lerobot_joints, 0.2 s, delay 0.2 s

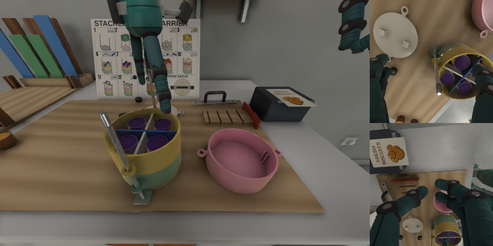R joints 95 78 -73 115 104 -89 -121, 404 -248 224, 1 0 -100, -100 2 -1, 10, tips 0 -14 146, 12 14 147, -12 13 147. L joints 88 42 -69 100 -91 91 -79, 436 63 138, 0 0 -100, -90 -43 0, 126, tips 0 75 145, 12 -74 147, -12 -74 147. Torso joints 483. Base. Head 0 37. Camera 195 0 233, 80 0 -60, 0 -100 0
{"right_j1.pos": 95.2, "right_j2.pos": 78.3, "right_j3.pos": -73.3, "right_j4.pos": 115.2, "right_j5.pos": 104.1, "right_j6.pos": -89.2, "right_j7.pos": -120.6, "right_grip.pos": 8, "right_thumb_x.pos": 0.0, "right_thumb_y.pos": -14.0, "right_thumb_z.pos": 145.7, "right_index_x.pos": 11.5, "right_index_y.pos": 13.6, "right_index_z.pos": 146.7, "right_middle_x.pos": -11.5, "right_middle_y.pos": 13.1, "right_middle_z.pos": 146.9, "left_j1.pos": 88.3, "left_j2.pos": 42.4, "left_j3.pos": -69.4, "left_j4.pos": 100.2, "left_j5.pos": -91.3, "left_j6.pos": 91.2, "left_j7.pos": -79.0, "left_grip.pos": 100, "left_thumb_x.pos": 0.0, "left_thumb_y.pos": 75.0, "left_thumb_z.pos": 145.5, "left_index_x.pos": 11.5, "left_index_y.pos": -74.3, "left_index_z.pos": 146.5, "left_middle_x.pos": -11.5, "left_middle_y.pos": -73.8, "left_middle_z.pos": 146.9, "t1.pos": 483.2, "forward.pos": 0.0, "left.pos": 0.0, "turn_left.pos": 0.0, "pan.pos": -0.1, "tilt.pos": 37.2}

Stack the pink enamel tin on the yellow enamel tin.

{"right_j1.pos": 95.2, "right_j2.pos": 78.3, "right_j3.pos": -73.3, "right_j4.pos": 115.2, "right_j5.pos": 104.1, "right_j6.pos": -89.2, "right_j7.pos": -120.7, "right_grip.pos": 8, "right_thumb_x.pos": 0.0, "right_thumb_y.pos": -14.1, "right_thumb_z.pos": 145.7, "right_index_x.pos": 11.5, "right_index_y.pos": 12.9, "right_index_z.pos": 146.8, "right_middle_x.pos": -11.5, "right_middle_y.pos": 12.5, "right_middle_z.pos": 146.9, "left_j1.pos": 91.2, "left_j2.pos": 31.0, "left_j3.pos": -70.8, "left_j4.pos": 99.1, "left_j5.pos": -92.5, "left_j6.pos": 91.3, "left_j7.pos": -67.4, "left_grip.pos": 100, "left_thumb_x.pos": 0.0, "left_thumb_y.pos": 74.7, "left_thumb_z.pos": 145.6, "left_index_x.pos": 11.5, "left_index_y.pos": -74.2, "left_index_z.pos": 146.6, "left_middle_x.pos": -11.5, "left_middle_y.pos": -73.7, "left_middle_z.pos": 147.0, "t1.pos": 483.2, "forward.pos": -0.1, "left.pos": 0.0, "turn_left.pos": 0.0, "pan.pos": -0.1, "tilt.pos": 37.2}
